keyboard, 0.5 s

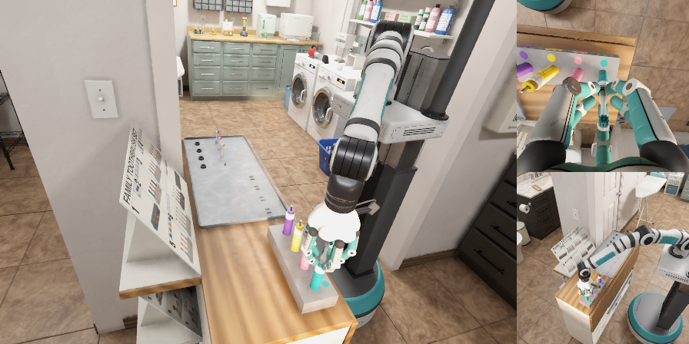R 188 489 446, 0 100 0, -52 -1 -85, 26, tips 0 -21 147, 19 -6 146, 12 17 146, -12 17 147, -19 -6 146. Base. Camera 632, 5 53 85, 100 -9 0

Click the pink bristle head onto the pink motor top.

> r14 w1 i1 z4
